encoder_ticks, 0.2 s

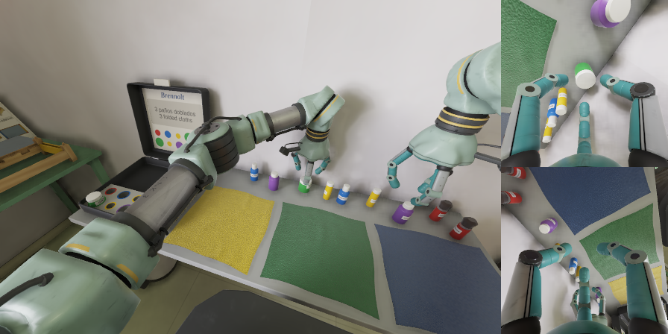R joints 104 35 -81 87 153 -137 -15, 528 -202 180, 0 1 -100, -52 85 1, 45, tips 0 -31 147, 27 15 147, -27 15 147. L joints 92 5 -79 58 -142 117 74, 642 23 86, 17 1 -98, 47 88 9, 55, tips 0 36 147, 31 -18 147, -31 -18 147. Torso joints 245. Base. Head 20 36. Camera 109 29 476, 76 28 -59, 34 -94 0
3228,2444,1132,3038,3784,491,1878,45,0,-31,147,27,15,147,-27,15,147,3098,2110,1155,2713,434,3377,2891,55,0,36,147,31,-18,147,-31,-18,147,245,0,0,2048,2276,2458

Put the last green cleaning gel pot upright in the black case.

3228,2443,1132,3038,3784,491,1878,45,0,-31,146,27,15,147,-27,15,147,3088,2109,1155,2708,431,3367,2893,55,0,36,147,31,-19,147,-30,-17,147,245,0,0,2048,2275,2458
